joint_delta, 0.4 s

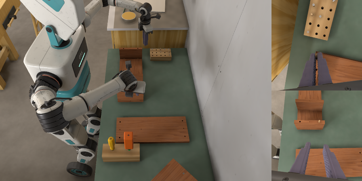R joints 136 43 -127 108 -40 58 135, 420 -98 283, 0 46 -89, 100 0 0, 34. L joints 89 79 -88 101 -91 91 52, 418 450 142, 2 1 -100, 50 -87 0, 6. Torso joints 370. Base. Camera 544 -787 1180, -10 61 -78, 99 15 -1

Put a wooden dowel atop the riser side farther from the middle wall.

R502500503498500504502500 L514683493756518509574494 T497 B500500500
